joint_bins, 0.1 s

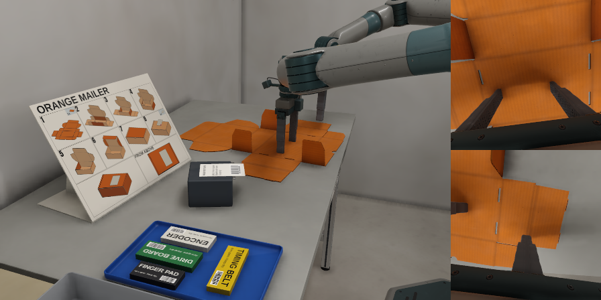R joints 92 38 -111 99 90 -68 56, 616 -208 831, 1 5 -100, 7 -100 -5, 0. L joints 77 14 -92 79 78 -82 70, 649 22 795, 0 0 -100, 6 -100 0, 109. Torso joints 687. Base. Camera 152 1242 1292, 48 -79 -37, -86 -52 -1

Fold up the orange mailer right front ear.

128 133 126 141 120 127 138 1 128 128 128 128 128 128 128 218 128 128 128 128
